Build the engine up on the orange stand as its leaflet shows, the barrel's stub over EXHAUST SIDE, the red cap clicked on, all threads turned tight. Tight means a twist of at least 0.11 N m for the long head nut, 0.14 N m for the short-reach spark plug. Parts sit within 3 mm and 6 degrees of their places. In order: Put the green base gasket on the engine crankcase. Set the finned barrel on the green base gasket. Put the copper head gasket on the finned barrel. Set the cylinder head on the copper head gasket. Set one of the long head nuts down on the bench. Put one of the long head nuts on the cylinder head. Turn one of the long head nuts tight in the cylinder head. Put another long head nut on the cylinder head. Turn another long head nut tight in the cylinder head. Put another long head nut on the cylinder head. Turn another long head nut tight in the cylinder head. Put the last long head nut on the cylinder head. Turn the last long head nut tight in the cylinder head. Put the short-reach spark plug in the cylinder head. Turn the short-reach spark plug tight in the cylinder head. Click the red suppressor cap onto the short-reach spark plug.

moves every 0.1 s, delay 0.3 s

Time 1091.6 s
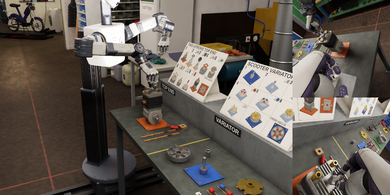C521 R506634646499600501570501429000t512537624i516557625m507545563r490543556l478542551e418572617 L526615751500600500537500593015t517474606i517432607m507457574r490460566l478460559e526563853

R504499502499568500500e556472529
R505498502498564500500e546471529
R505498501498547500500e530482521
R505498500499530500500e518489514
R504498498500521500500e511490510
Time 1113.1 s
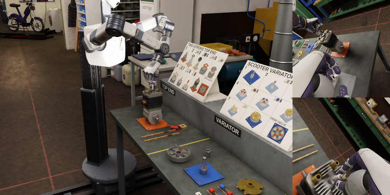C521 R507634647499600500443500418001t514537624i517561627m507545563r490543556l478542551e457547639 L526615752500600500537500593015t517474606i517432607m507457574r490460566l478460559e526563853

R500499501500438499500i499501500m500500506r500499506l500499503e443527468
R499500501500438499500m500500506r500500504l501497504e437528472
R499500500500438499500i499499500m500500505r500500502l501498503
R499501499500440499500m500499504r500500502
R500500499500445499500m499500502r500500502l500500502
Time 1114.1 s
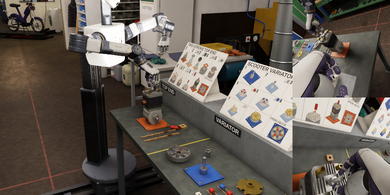C521 R507634647499600499598501478011t515529624i515566625m506543574r490540565l479538559e411566618 L526615751500600500537500593015t517474606i517432607m507457574r490460566l478460559e526563853

R500500499501461499500e502520497
R500501499501459500500e511521497
R501500500501465499500e513517498
R501500501500479499500
hold
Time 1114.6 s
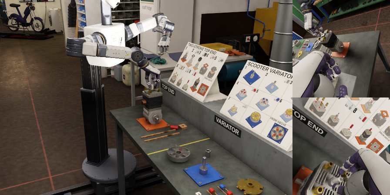C521 R507634647500600500590500543011t515529624i515566625m506543574r490540566l478539559e407571617 L526615751500600500537500593015t517474606i517432607m507457574r490460566l478460559e526563853

R499499501500499500500
R499499500
hold
hold
Rt500496501i500505501
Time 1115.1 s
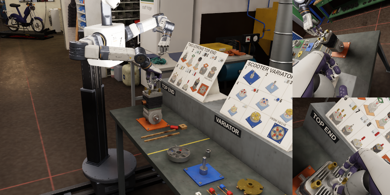C521 R507634647501600500577500564011t515529624i515566625m506543574r490540566l478539559e410575617 L526615751500600500537500593015t517474606i517432607m507457574r490460566l478460559e526563853

Rt499485502i499517502
Rt500471501i500527501
Rt500465498i500533497
Rt501473497i501524496
hold
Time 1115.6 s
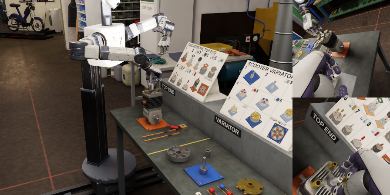C521 R507634647500600500577500564025t515520626i515576627m506543575r490540566l478539559e410575617 L526615751500600500537500593015t517474606i517432607m507457574r490460566l478460559e526563853

hold
hold
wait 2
Rt500508501i500485502
Rt500511501i500482497
Rt500514501i500484495
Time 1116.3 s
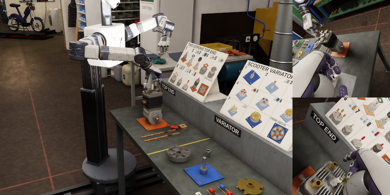C521 R507634647500600500577500564072t515488623i515605624m506543575r490540566l478539559e410575617 L526615751500600500537500593015t517474606i517432607m507457574r490460566l478460559e526563853

Rt500511497i501486483
Rt500512490i501489486
Rt500513483i501490490
Ri500492497
Rt500511491
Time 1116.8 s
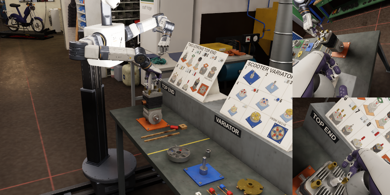C521 R507634647500600500577500564042t516505623i516580614m506543575r490540566l478539559e410575617 L526615751500600500537500593015t517474606i517432607m507457574r490460566l478460559e526563853

Rt499502499i500498499
Rt500500499i500499500
Rt501503499i500499500
Rt501502498
Rt501505499
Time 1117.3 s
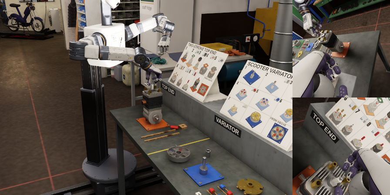C521 R507634647500600500577500564025t515518608i517571607m506543575r490540566l478539559e410575617 L526615751500600500537500593015t517474606i517432607m507457574r490460566l478460559e526563853

hold
Rt500504499i501495498m500500499r500500499l500500499
Rt500499500i500500501l501500500
R500501500500504500500t500502500i500498500
R500502500500514500500t500500501i499503501m500500501r500500501l500500501
R500503500500526500500
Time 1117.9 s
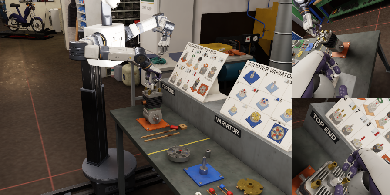C521 R507634647500600500577500564018t517523606i517569607m506543574r490540566l478539559e410575617 L526615751500600500537500593015t517474606i517432607m507457574r490460566l478460559e526563853

R499504500500535500500i500502500
R499504500500539500500
R499504500500541500500
R500504500500542500500e503508499
R501505499500544500500e510511498
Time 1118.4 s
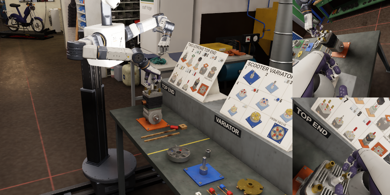C521 R507635647500600500592500539018t517524607i517570608m506543575r490540566l478539560e407575617 L526615751500600500537500593015t517474606i517432607m507457574r490460566l478460559e526563853

R501506499500546500500e520509498
R501506499499545500500e529503499
R501506500499535500500e528501500
R501508500499522500500e521502501
R500512500500511500500e512503501
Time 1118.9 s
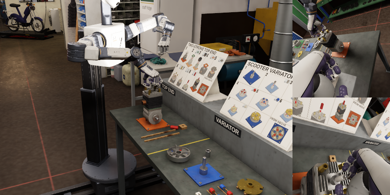C521 R507637646500600500595501470018t517524607i517570608m506543575r490540566l478539560e409578616 L526615751500600500537500593015t517474606i517432607m507457574r490460566l478460559e526563853

R499514500
hold
R498511502t501505500i500495500m500500504
hold
Ri500495500
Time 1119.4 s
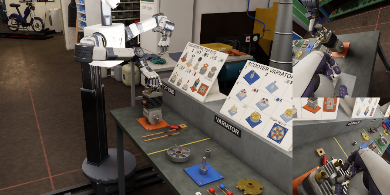C521 R507640646501600500579499438018t517524607i517570608m506544571r490540566l478539560e417578617 L526615751500600500537500593015t517474606i517432607m507457574r490460566l478460559e526563853

Ri501495500
Ri500495500
Rt499502500i500495500
Rt499503500i500495500
Rt500504500i501495500
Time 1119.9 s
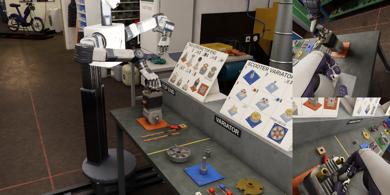C521 R507642646501600500579499438011t518528607i518565608m506544573r490540566l478539560e417579617 L526615751500600500537500593015t517474606i517432607m507457574r490460566l478460559e526563853

Rt499501499i500499499
Rt500507496i501493496m500500499r500500498l501500498
Rt501513493i503487492m500500497r500500497
Rt501517491i503483490m500500497l501500497
R501502502500501501500i503483490m500500497r500500497
R501502502500508501500t501517491i501482490m500500497r500500497l501500497
R501502502500515501500m500500497r500500497
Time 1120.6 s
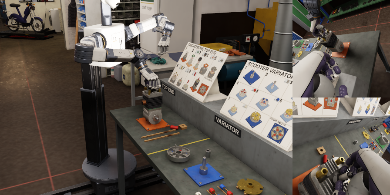C521 R507642646501600500579499438008t518530607i519561608m506544572r490540564l479539558e417579617 L526615751500600500537500593015t517474606i517432607m507457574r490460566l478460559e526563853

R501502502500520501500m500500497r500500497l500500498
R501502502500522501500t502517491r500500497l500500498
R501502502500522501500
R501502502500522501500m500500497r500501497l500501498
R501503502500521501500e524499505
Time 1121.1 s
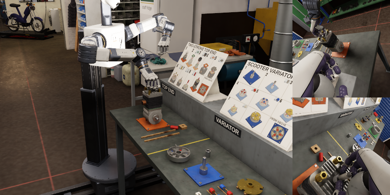C521 R506642646501600500564500423008t518530607i519561608m506545569r490540560l479539555e422579617 L526615751500600500537500593015t517474606i517432607m507457574r490460566l478460559e526563853

R501502502500522501500
R501502502500522501500m500500497r499501499l500501499
R501502503500520502500
R502502502500513502500
Rt501513494i501487493
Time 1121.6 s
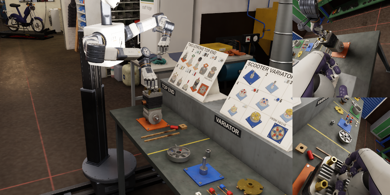C521 R506642646501600500532500405008t518530607i519561608m506545568r490541557l479540552e432579619 L526615751500600500537500593015t517474606i517432607m507457574r490460566l478460559e526563853

R502502502t500504498i500496498m500500499
Rt500499500i500501500m500499500
Rt500496500i501503500m500499500
Rt499494500i500507500r500500501l500500501
Rt499492500i499510500m500500503r501498503l500500503
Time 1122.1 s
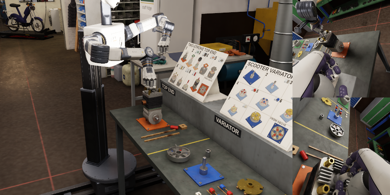C521 R506642646501600500517500401008t518530607i519562608m506546567r490542557l478541552e437580620 L526615751500600500537500593015t517474606i517432607m507457574r490460566l478460559e526563853

Rt499496500i498507500m501500503r500499506l500499503
Ri498502500m501498507r500499504l501497504
Rt500501500m501498507r500500503l501498503
R502502501m500499508r500500502l501499503
Rm500500506r500500502
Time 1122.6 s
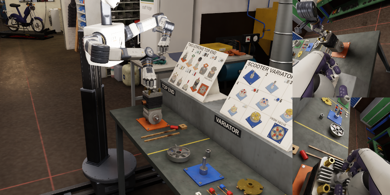C521 R506642646500600500517500401021t517523607i518571608m506545569r490540561l478541554e438580620 L526615751500600500537500593015t517474606i517432607m507457574r490460566l478460559e526563853

Rm500501505r500500502l500500502
Rr500500502
Rr500500502l500500502
R502496500500499501500
R502489499500498501500m499500501
R502487499500489500500
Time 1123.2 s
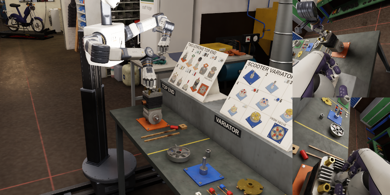C521 R506642647500600500517500401018t517524607i517570608m507543576r490540565l479539558e438580621 L526615751500600500537500593015t517474606i517432607m507457574r490460566l478460559e526563853

R502490499500476500500m499500498e479491495
R502496501500462501500m500500498e465493491
R501498501500452501500m500500497e455497491
R501500501500448501500
R501500500500446500500m500499498
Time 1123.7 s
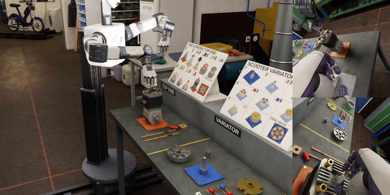C521 R507639646500600500531500405018t517524607i517570608m506544578r490540566l479539560e434578619 L526615751500600500537500593015t517474606i517432607m507457574r490460566l478460559e526563853

R501500499500448499500
R501499500501451499500m501500499e465499500
R501499500501454499500m501500499
R501499500500456500500
R501500499500458500500
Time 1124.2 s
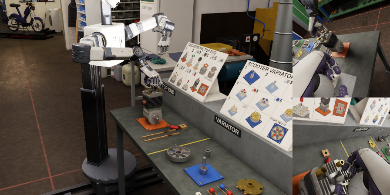C521 R507638646499600499591501459018t517524607i517570608m506543575r490540566l479539560e412579616 L526615751500600500537500593015t517474606i517432607m507457574r490460566l478460559e526563853

R501500499500458500500
R501500499501457499500
R501502500501462499500
R501504501500472499500
R500508501500483500500m499500501
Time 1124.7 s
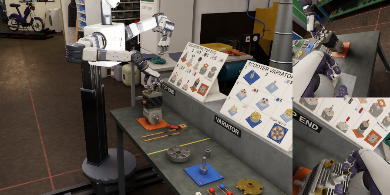C521 R507638646499600499595501531018t517524607i517570608m507543574r490540566l479539560e407579617 L526615751500600500537500593015t517474606i517432607m507457574r490460566l478460559e526563853

R500511500500492500500
R499511500
R500507500
Rt500505500i501494500
R500501500
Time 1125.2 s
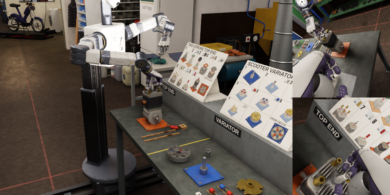C521 R508641646500600500574500567018t517524607i517570608m506543574r490540566l479539560e412581616 L526615751500600500537500593015t517474606i517432607m507457574r490460566l478460559e526563853

Ri501494499
Ri501494499
Rt499500500i500495500
Rt499497499i500495500
Ri500495500
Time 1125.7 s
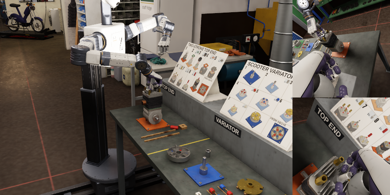C521 R507642647500600500574500567012t518527607i518565608m506543574r490540566l479539560e412582616 L526615751500600500537500593015t517474606i517432607m507457574r490460566l478460559e526563853

Rt500503498i500497498
Rt501511497i502492495m500500498r500501498l500501498
Rt502517494i503487492m501500497r500500497l501500497
Rt501517493i503485491l501500497
Rt501517492i502482489m500500497r500500497l501501497
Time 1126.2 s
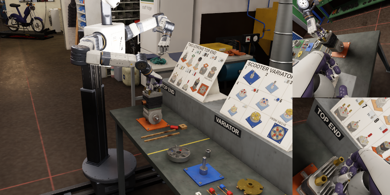C521 R508642647500600500574500567010t517526606i518559608m506543574r490540566l479539560e412582616 L526615751500600500537500593015t517474606i517432607m507457574r490460566l478460559e526563853

R500501501500502500500m500500497r500500497l501500497
R500501501500509500500m500500497l500500498
R500501500500516500500t502517491m500500497r500500497l500500498
R500502500500519500500
R500502501500519500500m500500497r500501497l500501498e493494501
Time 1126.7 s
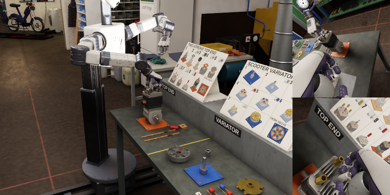C521 R507642646500600500575500566007t517530607i519561609m506543571r490540562l479540555e412582616 L526615751500600500537500593015t517474606i517432607m507457574r490460566l478460559e526563853

R500502501500519500500
R501502501500520500500
R500502501500520500500m500500497r499501498l500501499
R500502501500520500500
R500502501500519500500
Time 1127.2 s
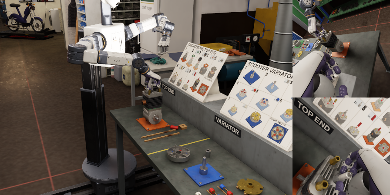C521 R507642646500600500591500542007t517530607i519561609m506544568r490541558l479540553e408580616 L526615751500600500537500593015t517474606i517432607m507457574r490460566l478460559e526563853

R500502501500516500500m500500497r500502499l500501499
hold
R501502501500504500500t501510495i501489494m500500499r500501500
Rt500501500i500499500m500500501r500499500l500499501
Rt500498500i500502500
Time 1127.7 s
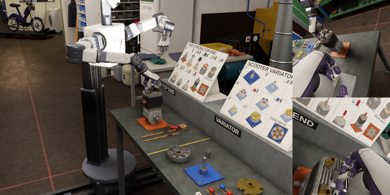C521 R507642646500600500599500512008t517530607i519561609m506544566r490542556l478542551e406579617 L526615751500600500537500593015t517474606i517432607m507457574r490460566l478460559e526563853

Rt500496500i500504500r500499500
Rt499492500i499511499m500500502r500499502l501500501
Rt499491501i498509499m500500503r500499504l501499504
R500500502t500497499i499506499m500500506r500499505l501499505
Rt500501499i499501500m500500506r500499506l501499505
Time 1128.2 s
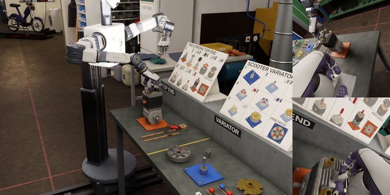C521 R507642646500600500600500509010t517529607i519563609m506544565r490542556l478541552e406579617 L526615751500600500537500593015t517474606i517432607m507457574r490460566l478460559e526563853

Rt500501499m500500506r500500506l501499505
Rt500503499i500497499m500500502r500500504l501499502
Rt500501500i499499500m500500501l500499502
hold
Rm500500501
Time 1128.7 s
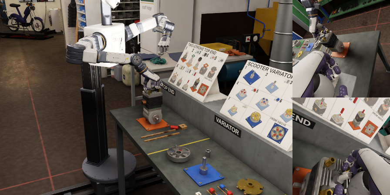C521 R507642646500600500600500509019t517523606i517571608m506544573r490540564l478540558e406579617 L526615751500600500537500593015t517474606i517432607m507457574r490460566l478460559e526563853

R500498500
R500492500
R500486501499502500500
R500487501499513500500
R499493500500527500500
R499498500500539500500e515496500
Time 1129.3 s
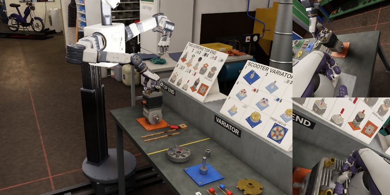C521 R507642646500600500600500509017t517524606i517570608m506544575r490540566l478539560e406579617 L526615751500600500537500593015t517474606i517432607m507457574r490460566l478460559e526563853

R499500500500547500500
R500500501500549500500
R500501501500547500500
R501503501499536500500e536497503
R500506500499523500500
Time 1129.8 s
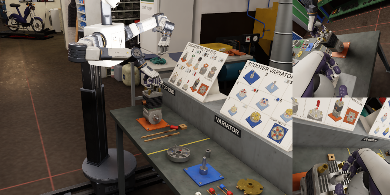C521 R507638646499600500593501464018t517524606i517570608m506544575r490540566l478539560e411578616 L526615751500600500537500593015t517474606i517432607m507457574r490460566l478460559e526563853

R499510500499511501500
R499513500
R499513501
Rt501504500i501495500
Rt501505500
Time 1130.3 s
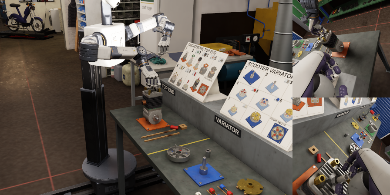C521 R507639646501600500562499422018t517524606i517570608m506544573r490540566l478539560e424577617 L526615751500600500537500593015t517474606i517432607m507457574r490460566l478460559e526563853

R501501501500500500500i501495500
Ri500495500
Ri500495500
Rt500501500i501495500
Rt500503500i500499500
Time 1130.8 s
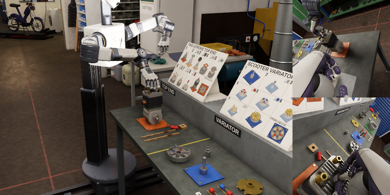C521 R506642646500600500562500421011t518528606i518565608m506544573r490540566l478539560e424578617 L526615751500600500537500593015t517474606i517432607m507457574r490460566l478460559e526563853

R501501502t500501500i501498499
Rt500507497i501492496m500500498r500500498l501501498
Rt501513494i503485492m500500497r500500497
R501501501500500501500t501516492i503483490l501501497
R501501501500506501500t502517492i503482490m500500497r500500497l501500497
R502501502500514500500t502517491m500500497r500500497
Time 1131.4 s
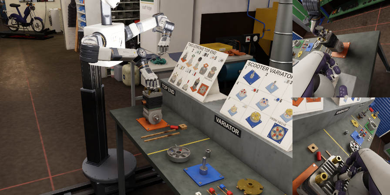C521 R506642646500600500561500421008t518530606i518562608m506544573r490540565l479539559e424578617 L526615751500600500537500593015t517474606i517432607m507457574r490460566l478460559e526563853

R501501502500519500500r500500497l500500498
R501501502500521501500m500500497r500500497l500500498
R501501502500521501500e524498506
R501501502500521501500m500500497r500501497l500501498
R501501502500520501500
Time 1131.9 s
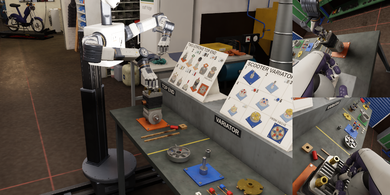C521 R506642646501600500546500411008t518531607i518562609m506545571r490540560l479540555e428579618 L526615751500600500537500593015t517474606i517432607m507457574r490460566l478460559e526563853

R501501502500521501500
R501501502500521501500m500500497r499501499l500501498
R502501502500520501500e521496508
R502501502500514501500
Rt501514493i503485492r500501499e509490504
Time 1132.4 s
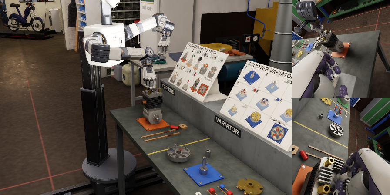C521 R506642646501600500512500401008t518531607i518562609m506545570r491541557l479541553e438579621 L526615751500600500537500593015t517474606i517432607m507457574r490460566l478460559e526563853

Rt500506498i501494498m500500499r500501500
Rt500499500i500501500m500499500r500499500l500500501
Rt500497500i500503500r500499501
Rt499494500i499505500
Rt499493500i499509499m500499502r500499502l500500501
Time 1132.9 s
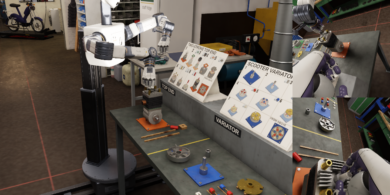C521 R506642646501600500496500400008t518531607i518562609m506546569r490542556l478541551e443577623 L526615751500600500537500593015t517474606i517432607m507457574r490460566l478460559e526563853

Rt499496500i499507499m500499504r500499506l501498505
Ri500503500m500499505l500499504
Rm501499505l500499502
Ri500499500r500500502l500500502
Rr500500502
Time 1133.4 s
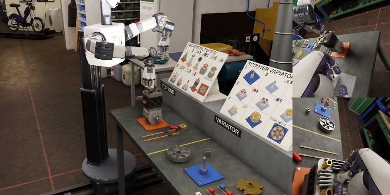C521 R506642647501600500496500400019t517524607i517571608m506544572r490540561l478540555e443577623 L526615751500600500537500593015t517474606i517432607m507457574r490460566l478460559e526563853

R502502500r500500502
Rm500500502r500500502l501500502
hold
R502498500m499500502
R502491500500499501500l500499501
R502488500500493501500
R502489500500481501500
R501494500500468501500m500499499e473493491
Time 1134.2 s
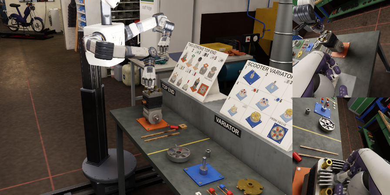C521 R506642647501600500496500400018t517524607i517570608m507543575r490540566l479540559e443577623 L526615751500600500537500593015t517474606i517432607m507457574r490460566l478460559e526563853

R501498500500458501500m500499499e462496488
R501500499500453500500m500499498
R500500499501453500500
R500501499500460500500e459502493
R500503499500473499500m501501499
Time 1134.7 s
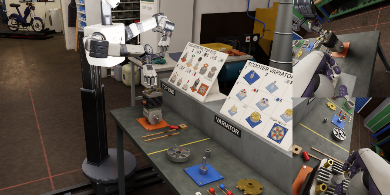C521 R507638647500600500532500405018t517524607i517570608m506543576r490540566l478539560e434574620 L526615751500600500537500593015t517474606i517432607m507457574r490460566l478460559e526563853

R501507500500485499500m500501499
R501511501m500501500
R500512501
R499511501
Rt501505500i501495500
